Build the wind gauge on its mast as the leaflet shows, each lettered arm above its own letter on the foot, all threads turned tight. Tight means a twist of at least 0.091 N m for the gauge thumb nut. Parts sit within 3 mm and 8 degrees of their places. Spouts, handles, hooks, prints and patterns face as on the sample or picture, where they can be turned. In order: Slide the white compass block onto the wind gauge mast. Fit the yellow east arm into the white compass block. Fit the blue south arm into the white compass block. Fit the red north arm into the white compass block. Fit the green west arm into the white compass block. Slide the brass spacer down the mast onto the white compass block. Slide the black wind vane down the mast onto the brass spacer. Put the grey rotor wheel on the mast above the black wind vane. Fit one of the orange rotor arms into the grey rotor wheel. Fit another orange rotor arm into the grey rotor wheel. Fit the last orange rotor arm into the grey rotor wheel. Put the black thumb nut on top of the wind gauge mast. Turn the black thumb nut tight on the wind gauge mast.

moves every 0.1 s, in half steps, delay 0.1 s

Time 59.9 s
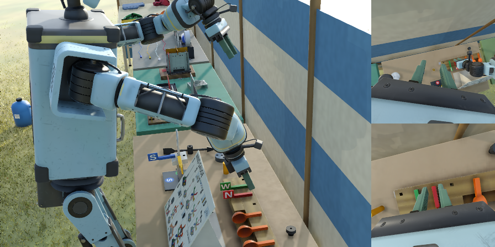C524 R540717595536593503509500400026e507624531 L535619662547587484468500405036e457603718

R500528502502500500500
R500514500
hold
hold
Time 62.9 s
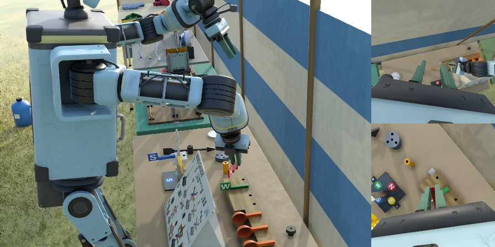C524 R530702618512593534594500467011e512608538 L535619662547587484468500405036e457603718

R481490525500462502500
R479490524500462500500
R477490524500462500500
R477492524500462500500
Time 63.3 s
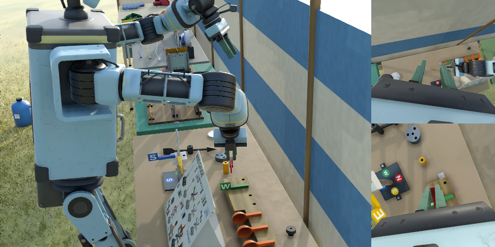C524 R526700624502593536600500495011e512608542 L535619662547587484468500405036e457603718

R477492524500462500500
R475492522500462500500
R474492519500462500500
R474492519500462500500
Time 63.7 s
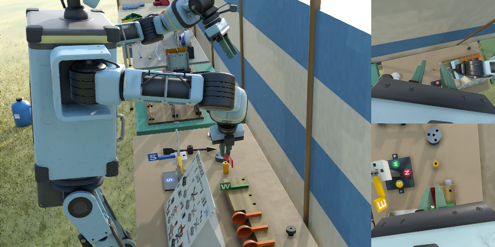C524 R520698629492593535597500523011e512609545 L535619662547587484468500405036e457603718

R474492519500462500500
R474492519500462500500
R472494517500462502500
R470494517500462502500
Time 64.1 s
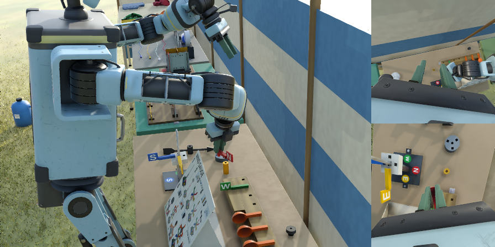C524 R514697633482593531587500550011e511611550 L535619662547587484468500405036e457603718

R470494517500462500500
R471494515500462500500
R471496515500462500500e497500528
R471496513500462500500e496498530
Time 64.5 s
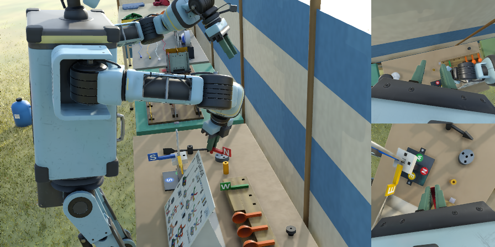C524 R508696636473593524569501573011e511612555 L535619662547587484468500405036e457603718

R469494512500462500500
R467496512500462500500
R467498510500462500500
R467496510500462500500
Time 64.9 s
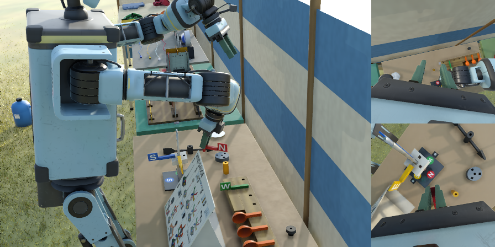C524 R501695639468593516545500589011e509613562 L535619662547587484468500405036e457603718

R468496508500462502500
R466500507500464502500
R468502508500464500500
R468502506500462500500
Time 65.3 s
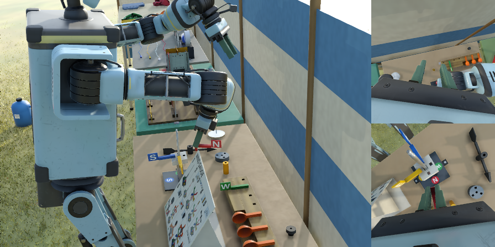C524 R494694641464593506518501598011e508614568 L535619662547587484468500405036e457603718

R469502504500464500500
R469506502500466500500
R469510500500476500500
R474512499500488500500
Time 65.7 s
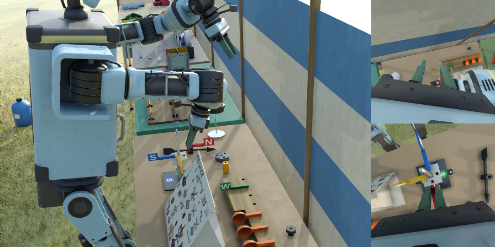C524 R487695642464593497492500600011e505615573 L535619662547587484468500405036e457603718

R484508499
hold
R500500500
hold
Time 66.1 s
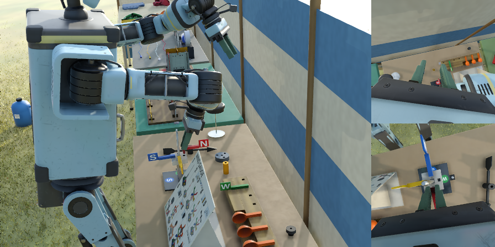C524 R484697642464593496489501599011e505616574 L535619662547587484468500405036e457603718

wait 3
R500502500
R498506500500504500500
R498510500
R500510498
R500510498
